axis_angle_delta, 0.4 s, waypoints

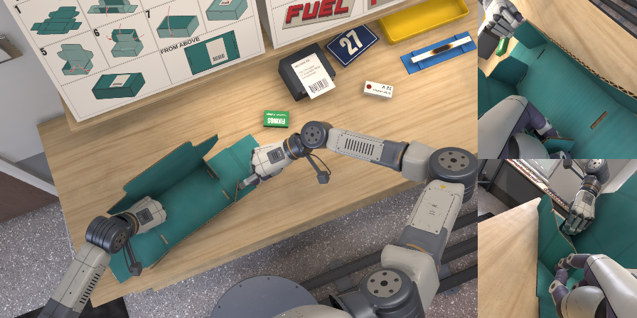R 445 -191 15, 4 31 -95, 13 94 32, 0, tips 33 78 94, 29 107 122, 5 40 64, -10 38 59, -22 38 54. L 480 116 18, 18 12 -98, -2 99 12, 0, tips 15 -39 124, 17 -51 125, 5 -49 123, -12 -46 120, -21 -46 107. Base. Camera 220 -25 1332, 22 -11 -97, -48 -87 -1

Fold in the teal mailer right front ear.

right position: 2.1 4.9 -0.2; rotation: 0.37 -0.01 0.93 6.8; thumb: 0.0 0.0 0.0; index: 0.0 0.2 -0.1; middle: 0.0 0.0 0.0; ring: 0.0 0.0 0.0; little: 0.0 0.0 0.0
left position: -0.1 0.5 -1.8; rotation: 0.45 0.88 0.13 2.4; thumb: 0.4 -2.7 -1.2; index: 0.3 1.5 -0.6; middle: 0.0 0.3 -0.1; ring: 0.0 0.0 0.0; little: -0.7 -0.1 0.1
base: 0.0 0.0 0.0
